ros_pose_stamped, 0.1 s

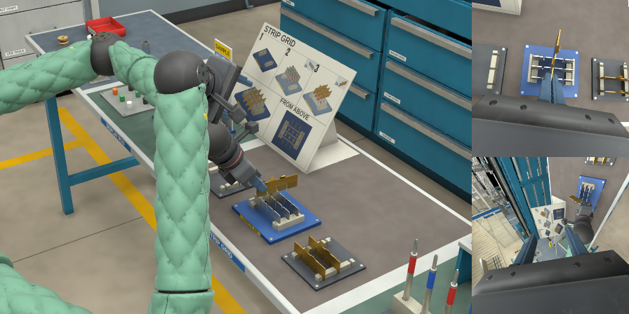R 661 -384 430, 72 41 -55, -55 -14 -82, 56. L 799 -239 98, 60 -3 -80, -6 -100 -1, 1. Camera 108 -1406 1026, 40 75 -53, 88 -47 0
right_pose: {position: {x: 0.6607, y: -0.3845, z: 0.4296}, orientation: {x: -0.727, y: 0.497, z: -0.208, w: 0.425}}
right_gripper: {position: 0.0560}
left_pose: {position: {x: 0.7987, y: -0.2395, z: 0.0980}, orientation: {x: 0.947, y: -0.028, z: 0.319, w: 0.005}}
left_gripper: {position: 0.0013}

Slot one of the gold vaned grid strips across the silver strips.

right_pose: {position: {x: 0.6605, y: -0.3844, z: 0.4297}, orientation: {x: -0.727, y: 0.497, z: -0.208, w: 0.425}}
left_pose: {position: {x: 0.7922, y: -0.2286, z: 0.0917}, orientation: {x: 0.948, y: 0.020, z: 0.318, w: -0.011}}
left_gripper: {position: 0.0000}
